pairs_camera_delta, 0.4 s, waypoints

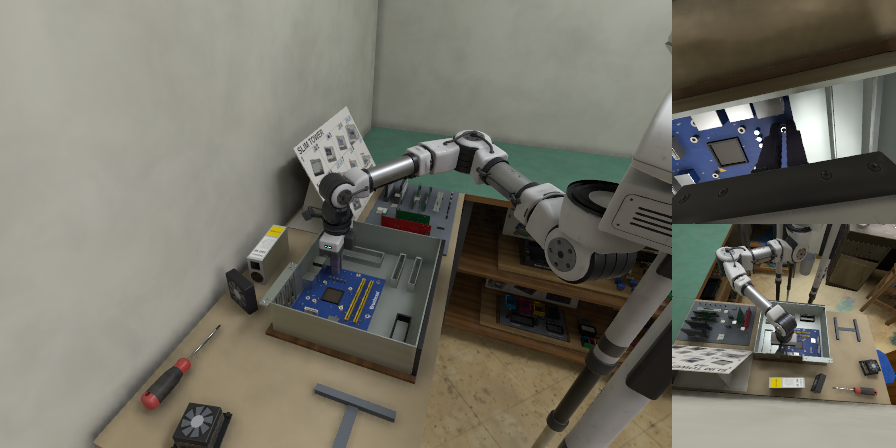R 1 111 915, 0 83 56, 35 -52 78, 8. Base. Camera 623, 0 -83 -56

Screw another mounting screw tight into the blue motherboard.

position x=+0 y=+1 z=+1 rotation rx=+0.0 ry=+0.3 rz=-0.4 grip=+15 | base forward=+0 left=+0 turn_left=+0.0
